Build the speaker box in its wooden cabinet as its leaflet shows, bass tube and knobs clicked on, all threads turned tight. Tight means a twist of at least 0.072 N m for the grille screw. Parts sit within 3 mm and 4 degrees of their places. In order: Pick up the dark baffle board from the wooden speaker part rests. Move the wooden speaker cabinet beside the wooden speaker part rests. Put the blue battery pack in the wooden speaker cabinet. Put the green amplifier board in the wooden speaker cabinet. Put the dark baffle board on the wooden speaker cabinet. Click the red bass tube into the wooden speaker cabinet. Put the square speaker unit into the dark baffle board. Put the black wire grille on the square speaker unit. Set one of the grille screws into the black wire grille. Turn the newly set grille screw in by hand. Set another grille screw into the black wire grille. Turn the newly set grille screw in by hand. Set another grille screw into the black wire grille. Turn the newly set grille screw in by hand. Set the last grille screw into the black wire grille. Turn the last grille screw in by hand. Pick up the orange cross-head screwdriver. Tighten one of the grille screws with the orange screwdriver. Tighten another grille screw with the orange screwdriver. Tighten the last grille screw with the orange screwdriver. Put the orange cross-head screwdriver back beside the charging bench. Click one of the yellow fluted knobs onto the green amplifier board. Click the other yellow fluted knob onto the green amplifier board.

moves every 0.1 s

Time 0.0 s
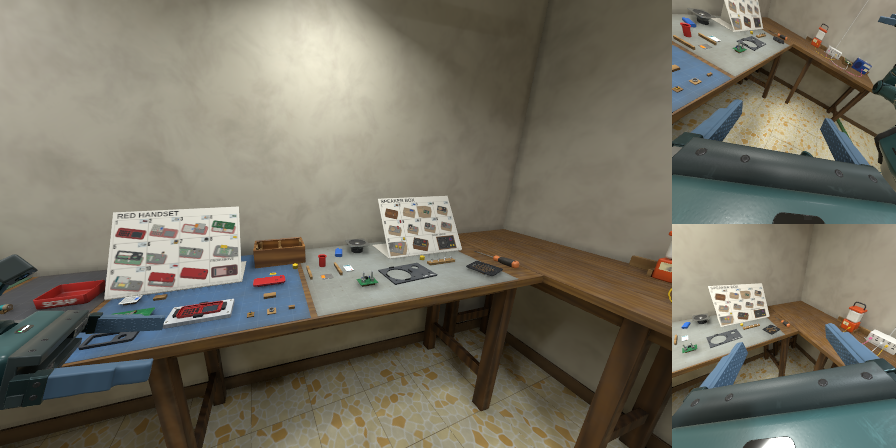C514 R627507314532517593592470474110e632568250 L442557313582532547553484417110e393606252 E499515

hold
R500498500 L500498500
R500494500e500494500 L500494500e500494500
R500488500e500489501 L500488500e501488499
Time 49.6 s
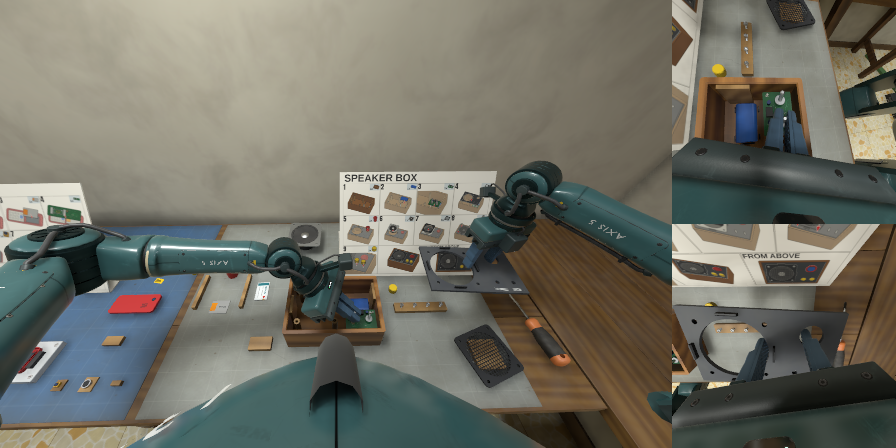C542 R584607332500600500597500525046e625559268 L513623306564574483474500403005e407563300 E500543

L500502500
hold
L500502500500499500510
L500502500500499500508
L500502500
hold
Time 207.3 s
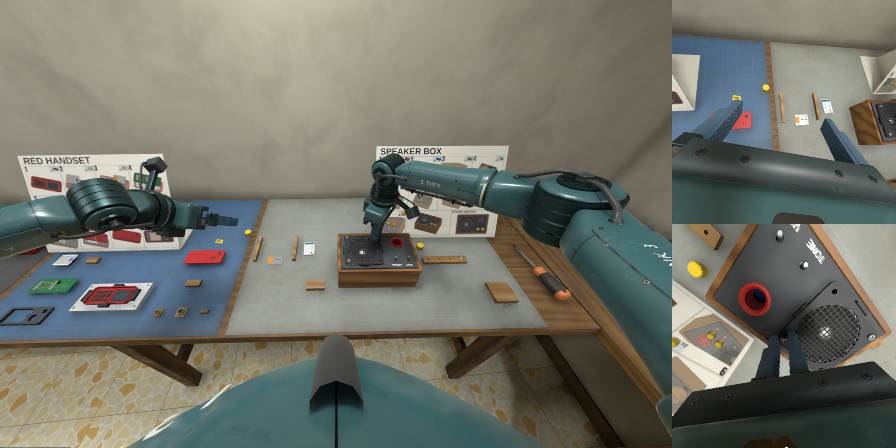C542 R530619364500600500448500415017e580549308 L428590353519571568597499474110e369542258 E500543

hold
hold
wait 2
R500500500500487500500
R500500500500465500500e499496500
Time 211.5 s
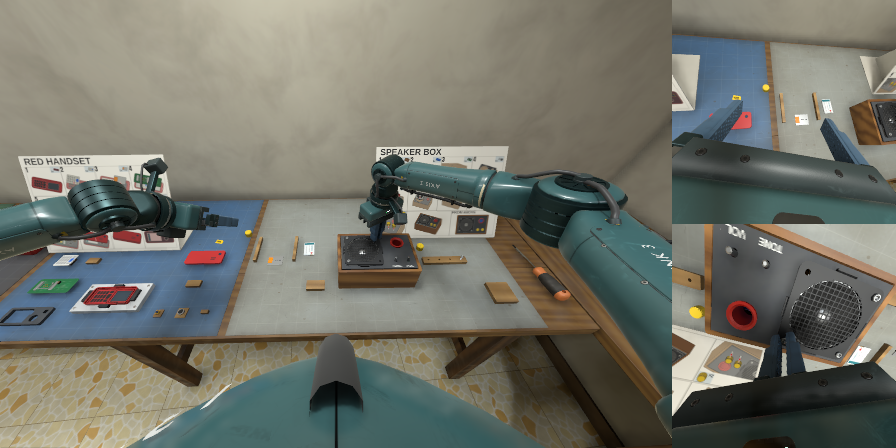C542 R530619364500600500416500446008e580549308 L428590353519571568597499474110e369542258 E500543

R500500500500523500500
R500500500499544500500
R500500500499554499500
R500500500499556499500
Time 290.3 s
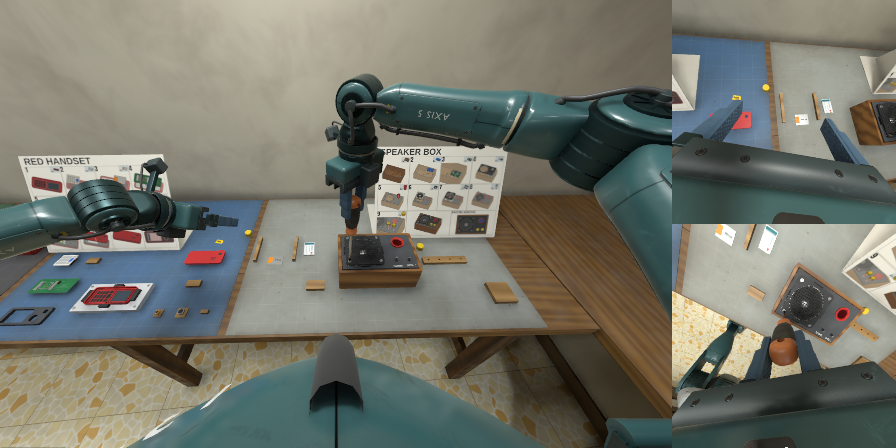C542 R510578344501600499574500567031e577526309 L428590353519571568597499474110e369542258 E500543

hold
hold
R501503501500501500500
hold
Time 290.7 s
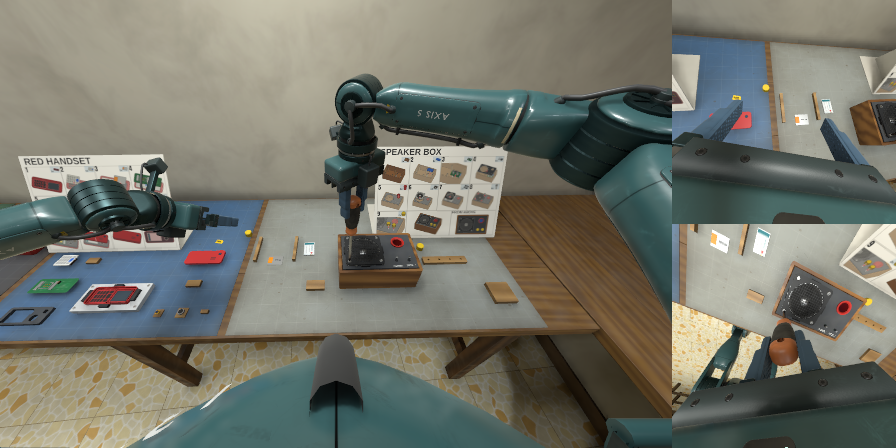C542 R510578344501600499577500563031e577525309 L428590353519571568597499474110e369542258 E500543

R501503501500504500500
R501503501500521500500
R502503501500540499500
R502503501500550499500e502493498
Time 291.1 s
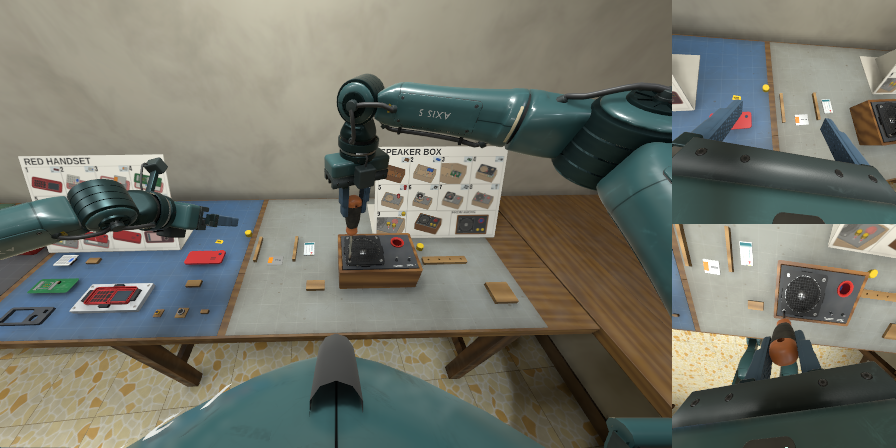C542 R510579344500600499596500529031e577525308 L428590353519571568597499474110e369542258 E500543

R502502500500549499500
R502501500500532499500
hold
hold
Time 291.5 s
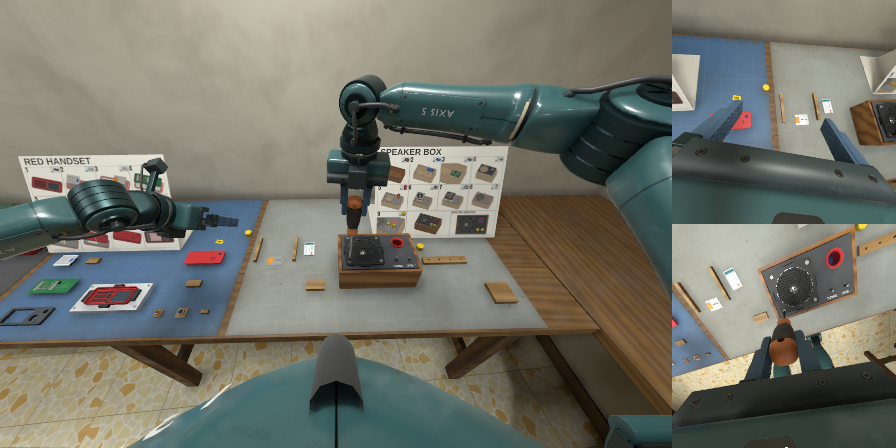C542 R511579344500600499600500492031e578523308 L428590353519571568597499474110e369542258 E500543

hold
R501502500499521499500
R502502499499543499500
R502502498499552499500
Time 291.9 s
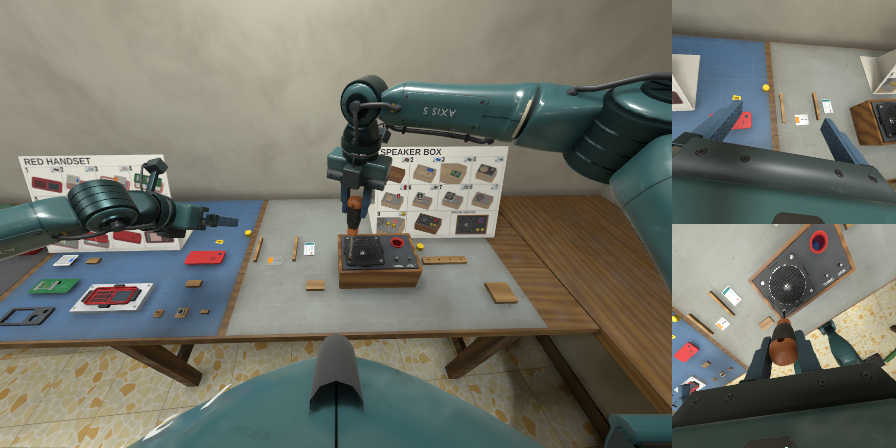C542 R511579344499600499589500454031e578522307 L428590353519571568597499474110e369542258 E500543

R502503498499549499500
R501503498499531499500
R500503499499512499500
hold
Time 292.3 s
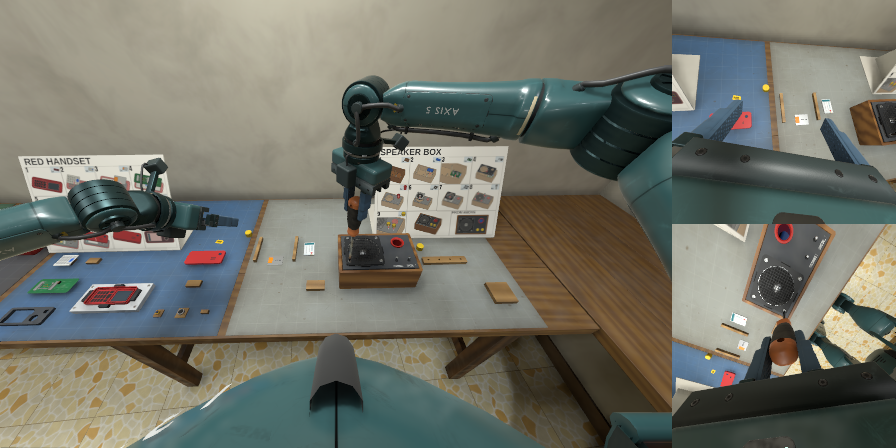C542 R511579343499600500566500425031e579521307 L428590353519571568597499474110e369542258 E500543

hold
R500503498499522500500
R500503498499540499500
R500503498499531499500
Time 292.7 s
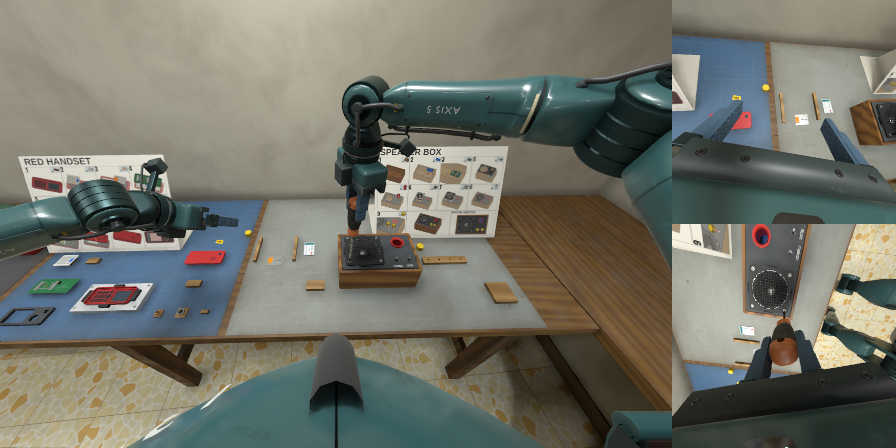C542 R511579343500600500536500407031e579520307 L428590353519571568597499474110e369542258 E500543

R500503499499513500500
hold
hold
R499503499499512500500
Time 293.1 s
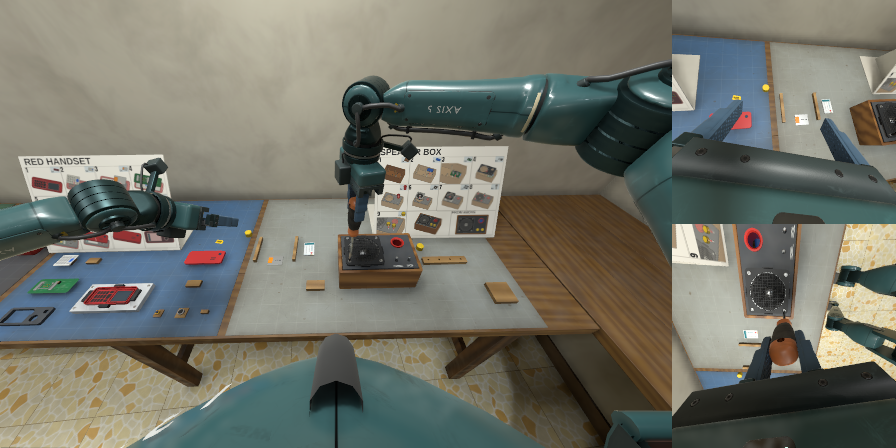C542 R512579343499600500530501404031e579519307 L428590353519571568597499474110e369542258 E500543

R499503499498523500500
R499503499498518500500
hold
hold
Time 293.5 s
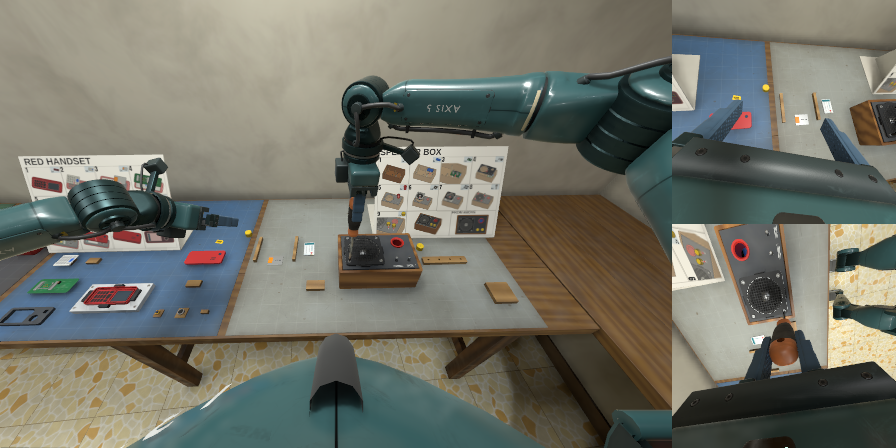C542 R511579343500600500510500400031e578519306 L428590353519571568597499474110e369542258 E500543

R500502499499499501500
R500500499499497501500
R499494499
R499488499499496500500
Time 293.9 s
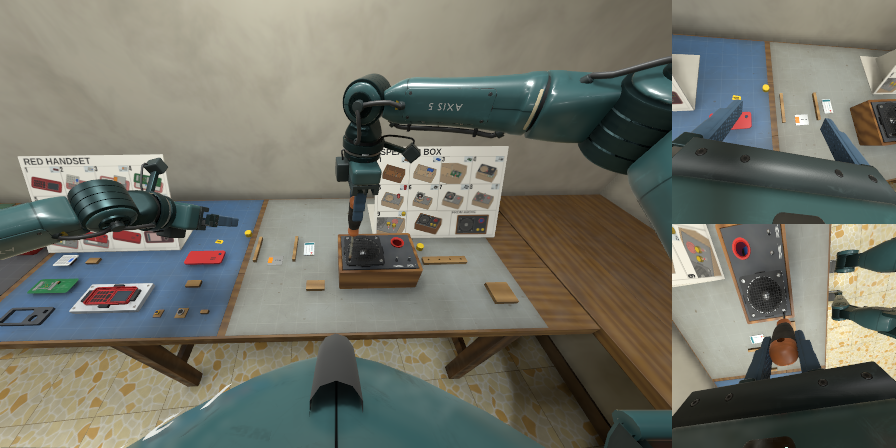C542 R512578343499600500512500401031e579519306 L428590353519571568597499474110e369542258 E500543

R499489503500485500500
R499496508501472500500
R500500512501463500500
R499500513501458501500
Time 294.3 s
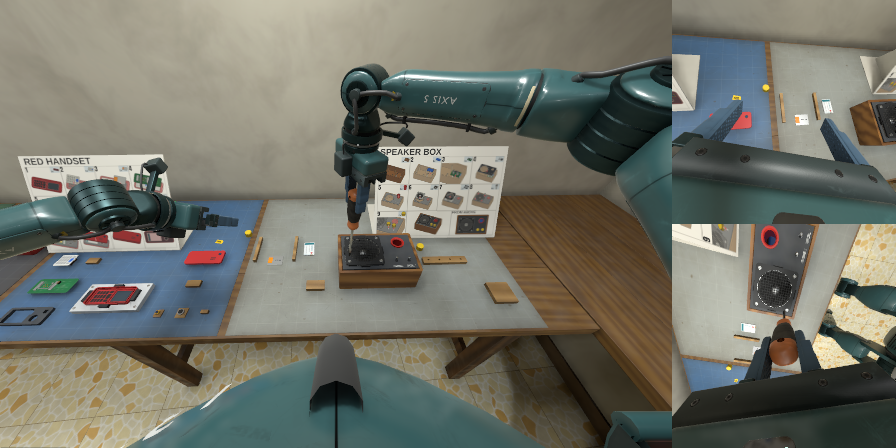C542 R511575346500600499553499415031e577519307 L428590353519571568597499474110e369542258 E500543

R499500513501455501500
R499500513501453500500
R498500513501451500500e490504503
R498500513501450501500e490503503
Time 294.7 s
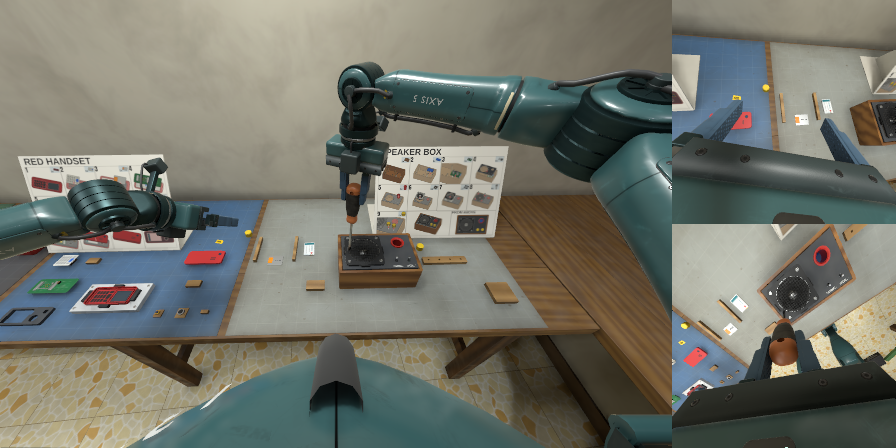C542 R511576352501600499595499470031e573522308 L428590353519571568597499474110e369542258 E500543

R498500513501449501500
R498500513501448501500
R498500513501448501500
R498500512502449501500
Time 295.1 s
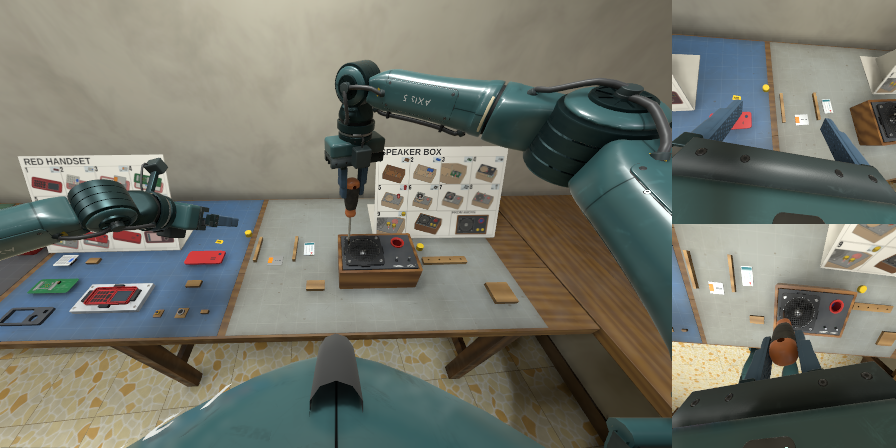C542 R510576357501600499590500544031e569525310 L428590353519571568597499474110e369542258 E500543

R498500511502451501500
R498500511501452500500
R499500511501454500500
R499500510501456501500
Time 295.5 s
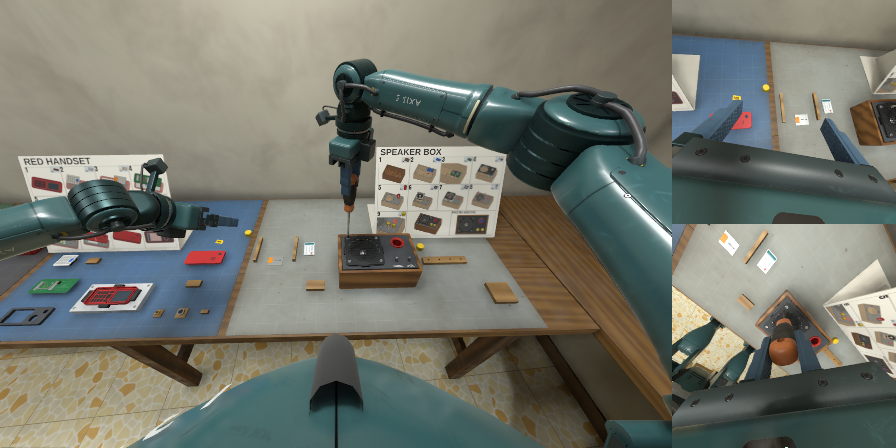C542 R509576362501600500541499591031e565526310 L428590353519571568597499474110e369542258 E500543

R499499508501460501500
R499499507501465500500
R499500504500478500500
hold
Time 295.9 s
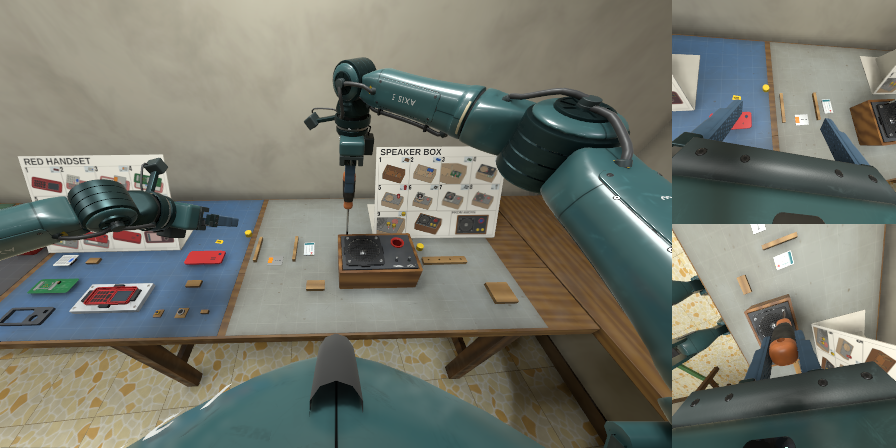C542 R509576364501600500501500600031e563527311 L428590353519571568597499474110e369542258 E500543

hold
hold
R502502499
R503505498
R503506498
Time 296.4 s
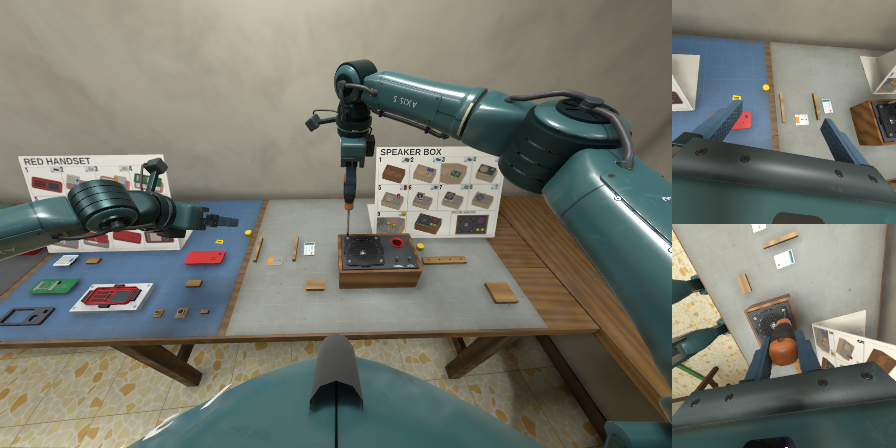C542 R509577364500600500502500600031e564528311 L428590353519571568597499474110e369542258 E500543

R501504499
R500505500
R500507500
hold
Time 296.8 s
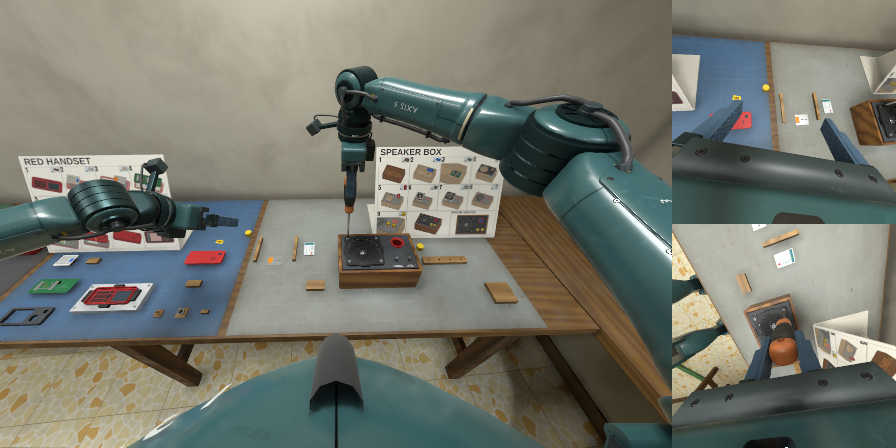C542 R509578363500600500501500600031e564529311 L428590353519571568597499474110e369542258 E500543

hold
hold
R501504501499521499500
R501504502499542499500
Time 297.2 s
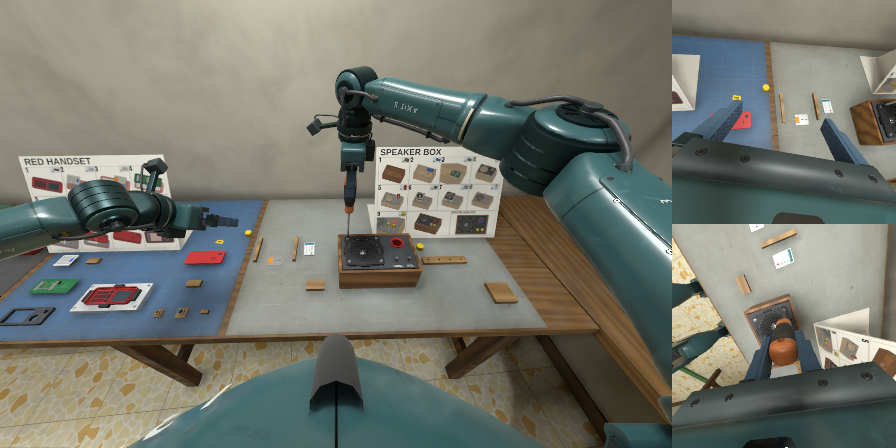C542 R509578364500600500513500599031e564529311 L428590353519571568597499474110e369542258 E500543

R501503502499552499500
R501503502499549499500
R501503501500531499500
R501503500500512499500
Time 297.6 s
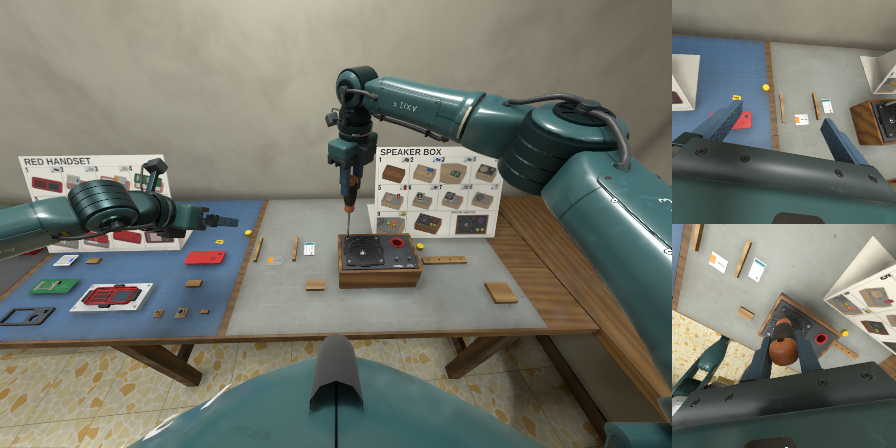C542 R510578364500600500569500573031e564528311 L428590353519571568597499474110e369542258 E500543

hold
hold
R501503501500522499500
R502503501499543499500
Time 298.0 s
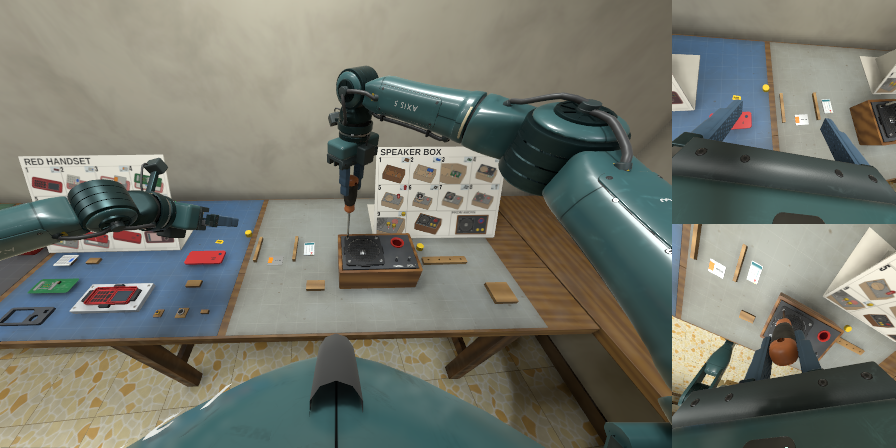C542 R510578364500600500578500563031e564528311 L428590353519571568597499474110e369542258 E500543

R502503501499552499500
R502502500499549499500e501495499
R502502500500531499500
R501502500500512499500
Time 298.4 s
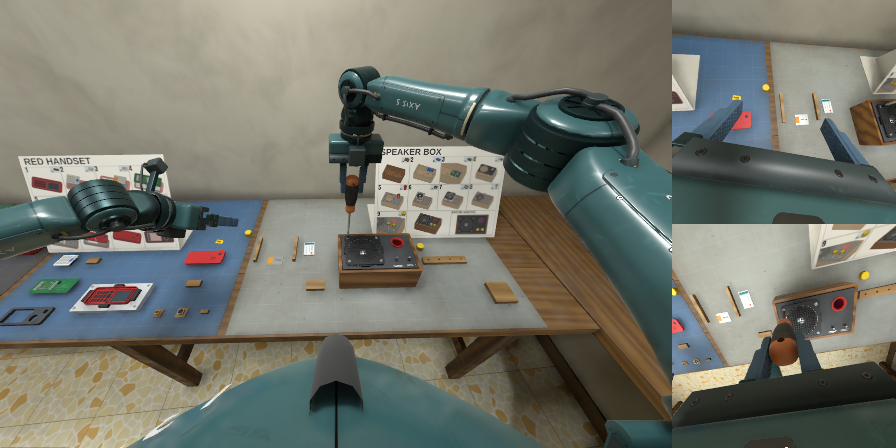C542 R510578364499600499600501504031e564527311 L428590353519571568597499474110e369542258 E500543

hold
hold
R502502500499522499500
R502502499499541499500
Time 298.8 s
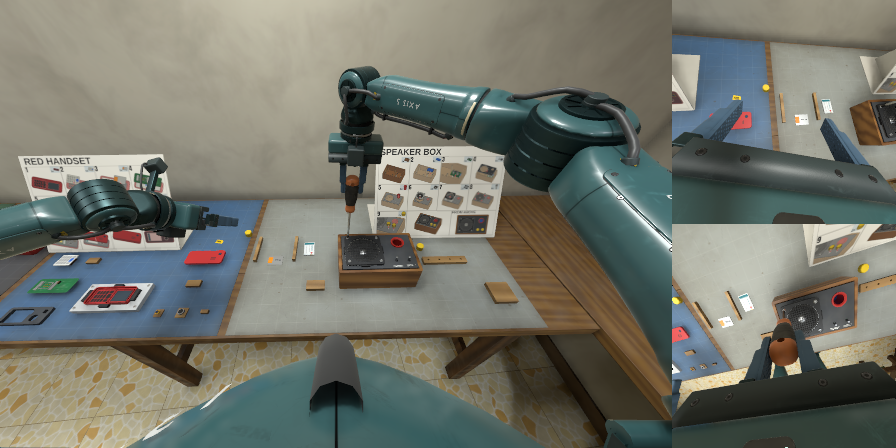C542 R511578364499600499600501490031e564527311 L428590353519571568597499474110e369542258 E500543

R502502499499531499500
R501502499499512499500
R501502500
hold
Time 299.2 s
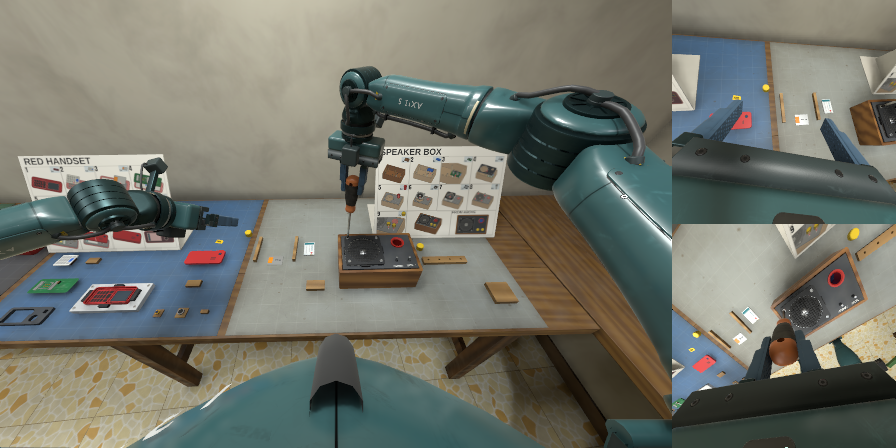C542 R511578364499600499593501463031e565526311 L428590353519571568597499474110e369542258 E500543

R501502500500504499500
R501502499499523498500
R502502498499539499500
R502502498499530499500
